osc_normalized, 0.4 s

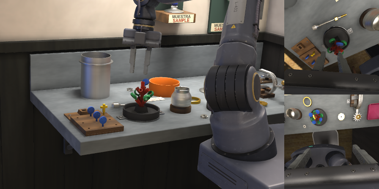R 307 -133 327, 0 0 -100, 0 -100 0, 110. L 451 248 144, -15 14 -98, -62 -78 -2, 31. Base. Camera -792 911 499, 84 -46 -29, -46 -88 6

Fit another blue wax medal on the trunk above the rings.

[0.000, 0.002, 0.000, 0.000, 0.000, 0.000, -1.00, -0.072, 0.333, -0.047, -0.153, -0.232, 0.334, 0.44, 0.000, 0.000, 0.000]
